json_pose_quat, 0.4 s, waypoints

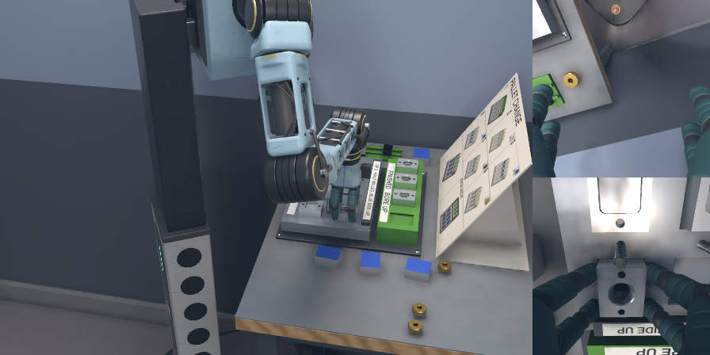R 247 -150 18, 0 0 -100, 50 86 0, 34, tips 19 -25 130, 19 25 131, -19 25 131, -19 -25 131. L 241 259 104, 0 0 -100, -67 74 0, 112, tips 19 66 131, 19 -66 131, -19 -66 131, -19 66 131. Base. Camera -257 -1297 922, 23 81 -55, 96 -29 -3
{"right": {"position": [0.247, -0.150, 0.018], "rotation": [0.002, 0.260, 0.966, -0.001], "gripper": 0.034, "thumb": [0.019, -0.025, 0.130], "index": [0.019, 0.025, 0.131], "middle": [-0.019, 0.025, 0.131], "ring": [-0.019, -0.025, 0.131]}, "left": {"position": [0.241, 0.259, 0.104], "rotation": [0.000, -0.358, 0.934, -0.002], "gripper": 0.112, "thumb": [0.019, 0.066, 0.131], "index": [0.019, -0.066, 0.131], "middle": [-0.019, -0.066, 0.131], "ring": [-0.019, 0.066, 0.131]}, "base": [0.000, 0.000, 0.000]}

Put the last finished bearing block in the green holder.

{"right": {"position": [0.262, -0.158, 0.043], "gripper": 0.018, "thumb": [0.019, -0.001, 0.120], "index": [0.019, -0.010, 0.114], "middle": [-0.019, -0.011, 0.114], "ring": [-0.019, 0.009, 0.114]}}
